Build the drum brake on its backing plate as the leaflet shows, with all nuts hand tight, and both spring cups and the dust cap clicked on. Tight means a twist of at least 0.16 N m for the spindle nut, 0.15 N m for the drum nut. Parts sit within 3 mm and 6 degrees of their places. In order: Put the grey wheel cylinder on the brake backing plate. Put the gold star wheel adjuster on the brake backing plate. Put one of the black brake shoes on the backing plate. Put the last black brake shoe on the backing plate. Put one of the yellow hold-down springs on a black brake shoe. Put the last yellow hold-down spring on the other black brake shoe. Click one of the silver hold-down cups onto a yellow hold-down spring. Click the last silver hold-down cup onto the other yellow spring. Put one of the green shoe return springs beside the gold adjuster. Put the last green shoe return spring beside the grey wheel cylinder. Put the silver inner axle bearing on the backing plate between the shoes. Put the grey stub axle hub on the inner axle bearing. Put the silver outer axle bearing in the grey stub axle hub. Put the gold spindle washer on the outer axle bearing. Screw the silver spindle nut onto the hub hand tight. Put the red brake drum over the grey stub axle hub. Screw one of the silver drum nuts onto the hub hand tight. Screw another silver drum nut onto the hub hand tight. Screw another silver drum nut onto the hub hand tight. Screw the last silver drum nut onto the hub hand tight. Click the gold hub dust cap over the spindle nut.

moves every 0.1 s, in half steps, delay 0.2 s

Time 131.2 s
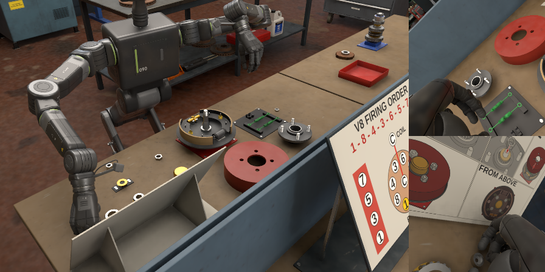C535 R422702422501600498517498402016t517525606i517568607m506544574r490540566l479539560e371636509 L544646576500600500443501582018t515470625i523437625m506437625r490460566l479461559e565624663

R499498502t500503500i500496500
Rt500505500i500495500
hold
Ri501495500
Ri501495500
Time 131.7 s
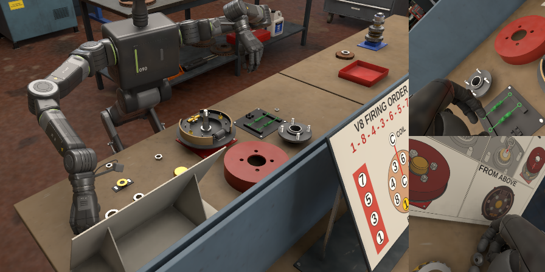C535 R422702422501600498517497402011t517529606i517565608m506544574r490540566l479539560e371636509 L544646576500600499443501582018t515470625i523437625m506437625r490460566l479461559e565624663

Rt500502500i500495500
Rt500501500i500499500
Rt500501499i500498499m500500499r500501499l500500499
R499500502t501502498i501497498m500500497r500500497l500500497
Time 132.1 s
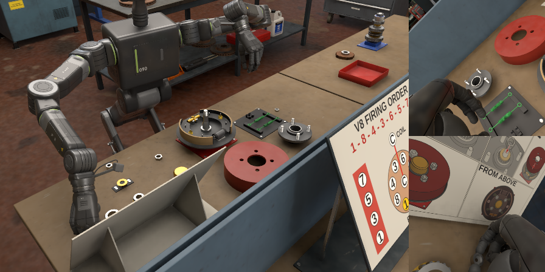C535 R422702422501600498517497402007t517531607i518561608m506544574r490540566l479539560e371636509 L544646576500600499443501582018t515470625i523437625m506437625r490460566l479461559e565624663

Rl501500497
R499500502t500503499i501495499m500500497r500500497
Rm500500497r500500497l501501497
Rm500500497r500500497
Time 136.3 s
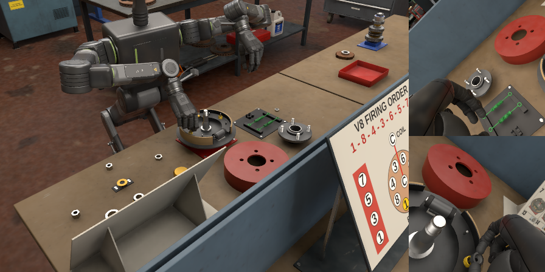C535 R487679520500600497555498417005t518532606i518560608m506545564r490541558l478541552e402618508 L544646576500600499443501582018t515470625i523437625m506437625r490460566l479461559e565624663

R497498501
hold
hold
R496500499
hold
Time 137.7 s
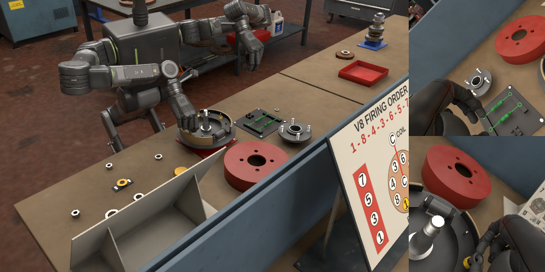C535 R487680519502600497555497417005t517532606i518560608m506545565r490542558l479541553e401619508 L544646576500600499443501582018t515470625i523437625m506437625r490460566l479461559e565624663

R497496501
hold
hold
R496498500
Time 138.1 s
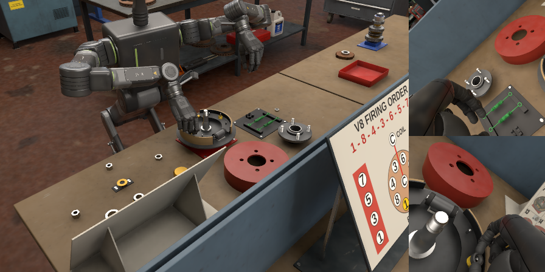C535 R487681519502600498555497417005t517532606i519560608m506545563r490543556l478542551e401620508 L544646576500600499443501582018t515470625i523437625m506437625r490460566l479461559e565624663

hold
hold
R498494499
R498492499
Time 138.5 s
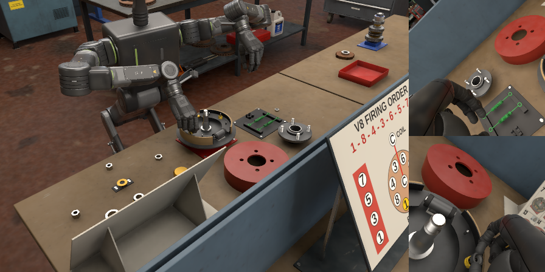C535 R487680519502600497555497417005t517532606i519560608m506545563r490543556l478542551e401620508 L544646576500600499443501582018t515470625i523437625m506437625r490460566l479461559e565624663

R498492499
hold
R497496501
hold
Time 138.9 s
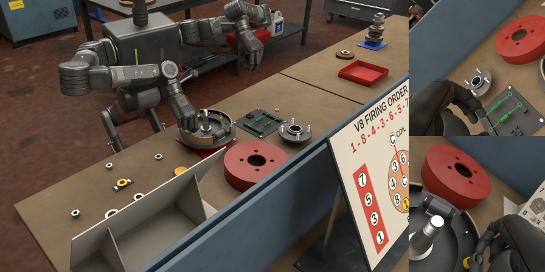C535 R487680519502600497555497417005t517532606i519560608m506545563r490543556l478542551e401620508 L544646576500600499443501582018t515470625i523437625m506437625r490460566l479461559e565624663

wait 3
R497500501
R499502502
R499506502
R497510501
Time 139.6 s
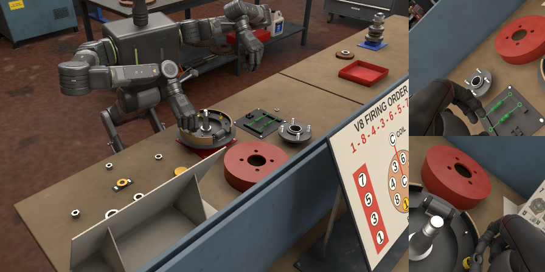C535 R487679519502600497555497417005t517532606i519560608m506545563r490543556l478542551e401620508 L544646576500600499443501582018t515470625i523437625m506437625r490460566l479461559e565624663

R497512501
R497510501
R497508501
R497498501
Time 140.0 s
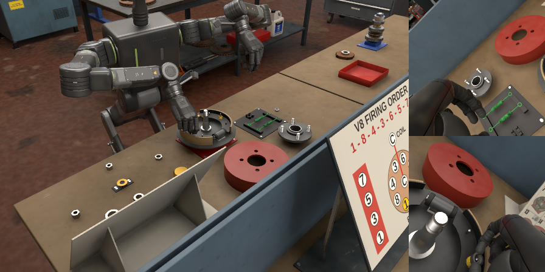C535 R487682519502600497555497417005t517532606i519560608m506545563r490543556l478542551e401621508 L544646576500600499443501582018t515470625i523437625m506437625r490460566l479461559e565624663

hold
hold
hold
hold
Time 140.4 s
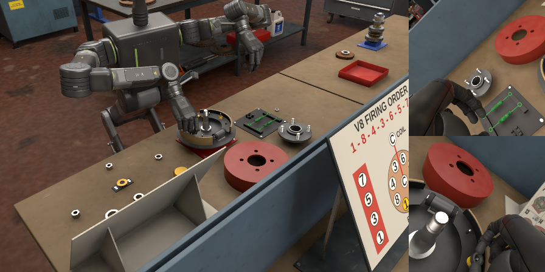C535 R488682519502600497555497417005t517533606i519560608m506545563r490543556l478542551e401621508 L544646576500600499443501582018t515470625i523437625m506437625r490460566l479461559e565624663

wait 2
R498504499
R498510499
R496514500
R496516500
R496518500
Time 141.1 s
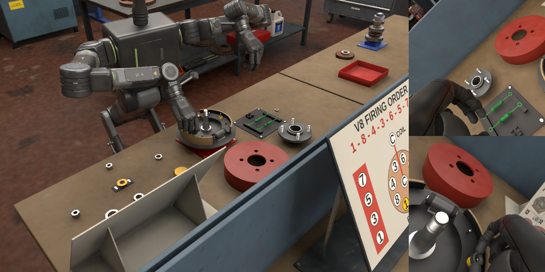C535 R488682519502600497555496417005t517533606i519560608m506545563r490543556l478542551e401621508 L544646576500600499443501582018t515470625i523437625m506437625r490460566l479461559e565624663

hold
R498516499
hold
hold
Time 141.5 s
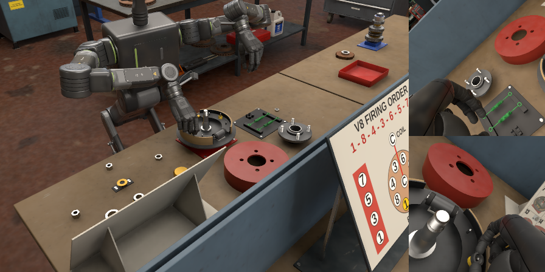C535 R487682519503600497555496417005t517532606i519560608m506545563r490543556l478542551e401622508 L544646577500600499443501582018t515470625i523437625m506437625r490460566l479461559e565624663

R499500497500500500500t501509496i501490496
Rt500499500i500499500
Ri500501500
Rt500498500i500502500
Rt500498500i500503500
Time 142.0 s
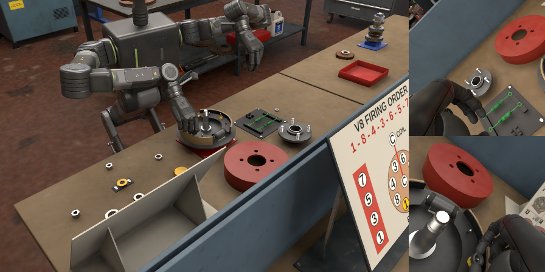C535 R488682519503600497555496417006t517531606i518560608m506545563r490543556l478542551e401622508 L544646576500600499443501582018t515470625i523437625m506437625r490460566l479461559e565624663

R498498499t500497501i500503500
Rt500498500
hold
R497498501t500501499
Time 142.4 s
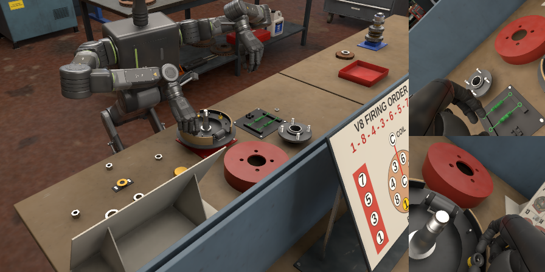C535 R488682519503600497555496417010t517529607i518563608m506545563r490543556l478542551e401622508 L544646576500600499443501582018t515470625i523437625m506437625r490460566l479461559e565624663

hold
R497492503i500501500m500500501r500500501l500500501
R497482503502500501500m500500502r500499501l500499501
R497478501m500499503r500499502l501499502
Rm500499505r500500503l500499502
Ri499500500m500500506r500500504l501497503
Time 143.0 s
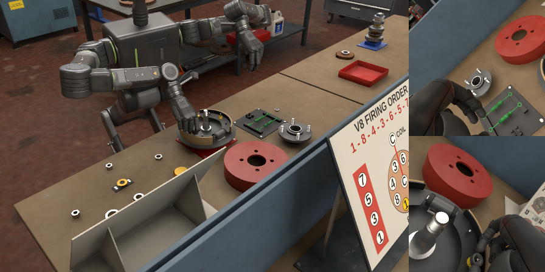C535 R488681519503600497555496417011t517529606i518565608m506545564r490543557l478542552e401621508 L544646576500600499443501582018t515470625i523437625m506437625r490460566l479461559e565624663

Rt500500501m500500506r500499503l501497504
Rm500500505r500499502
Rm500500502r500500502l500500501
Rt501497504i499504506m500500501r500500502l500501501
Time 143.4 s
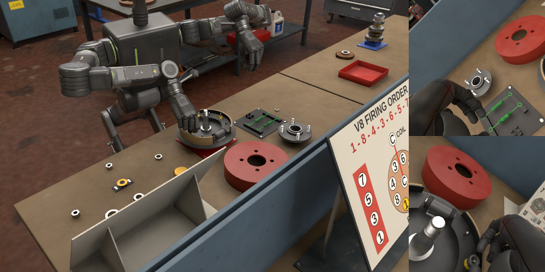C535 R488680519502600498555497417010t517529606i518565608m506544571r490542561l479538555e401621508 L544646576500600499443501582018t515470625i523437625m506437625r490460566l479461559e565624663

Rt501487514i498516515m500500501r500500502
Rt501475517i497531515r500500502
Rt498467512i499534508l501500502
R496498499t498474503r500499501
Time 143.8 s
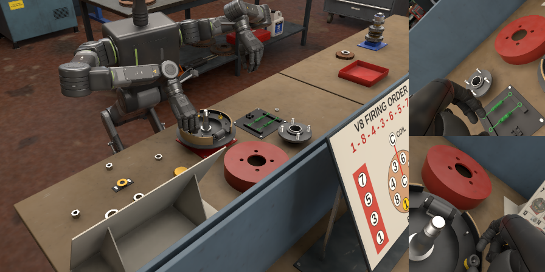C535 R488680519502600498555497417018t518525613i516571616m506543573r490541563l478539557e401621508 L544646576500600499443501582018t515470625i523437625m506437625r490460566l479461559e565624663

Rt500484499r500499501
Rt498486496i497517495r500499501l500500501
Rt497485496i497519494
Rt496484495i496521493
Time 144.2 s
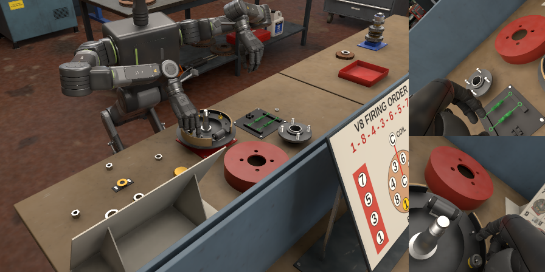C535 R488680520502600498556497417055t517498626i518593627m506543574r490541565l479539559e401621508 L545646577500600499443501582018t515470625i523437625m506437625r490460566l479461559e565624663

Rt497483494i496523491
R492492493t496492498i495505498
R490474494497506501500t496497499i496500499
R484458498497512501500i496500499
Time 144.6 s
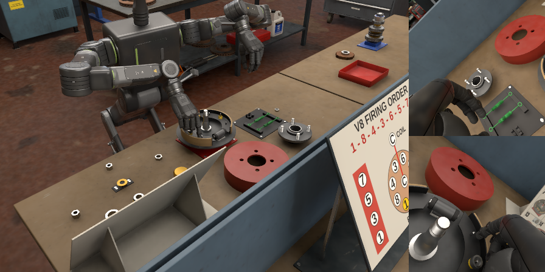C535 R488680520503600498556497417061t519494625i519597627m506543574r490540566l479539559e401621508 L545646577500600499443501582018t515470625i523437625m506437625r490460566l479461559e565624663

R477456510500522500500t495499500i496504498
R475468525500530500500i498505498e520472508
R477482532500536500500e531480508
R477494532502536501500t500505501i500506499e533488509
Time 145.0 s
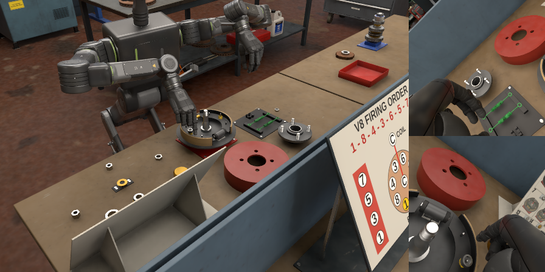C535 R486674520502600498550497413062t516491624i515592627m506543574r490540566l479539559e401618509 L544646576500600499444501583018t515470625i523437625m506437625r490460566l479461559e565624662

R476498529502536501500t500501500i500509498e533492509
R473498530502536501500t500505500i500504498e532484511
R470500531501536503500t500504500e533476513
R473498530501536503500t500505500i500497500e532464517 Le501500498
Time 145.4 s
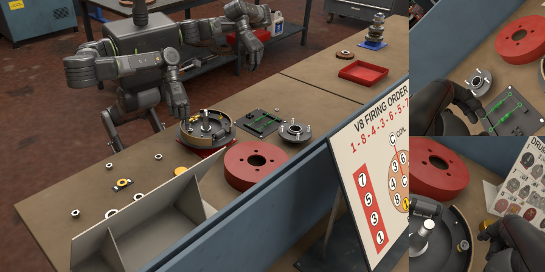C535 R481672526502600498527498404061t515494625i515597626m506543574r490540566l479539559e406614510 L544646576500600499443501582018t515470625i523437625m506437625r490460566l479461559e565624663

R476498529502534501500t500504500i500496500e530462521
R476502527502532501500t500504500i500495500e526460521
R479506520502524501500t500504500e519472516
R486510514501516503500t500504500i500496500e517484511
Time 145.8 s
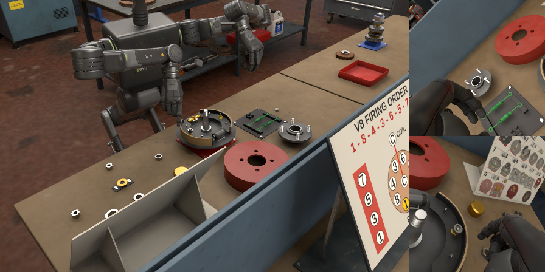C535 R476672532501600499503499400055t515500625i515595626m506543574r490540566l479539559e413608513 L544646576500600499443501582018t515470625i523437625m506437625r490460566l479461559e565624663

Rt500504500i500496500e510492506
Rt500504500i500495500
Rt500504500i500496500
Rt500504500i500496500
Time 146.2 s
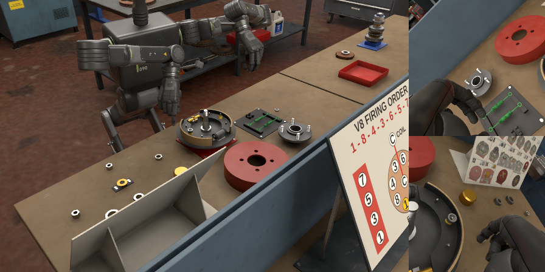C535 R474674535500600499491499400047t515504625i515589626m506543574r490540566l479539559e416604516 L544646576500600499443501582018t515470625i523437625m506437625r490460566l479461559e565624663

Rt500503500i500495500
Rt500503500i500495500
Rt500503500i500495500
Rt500503500i500495500
R496498500t500503500i500495500
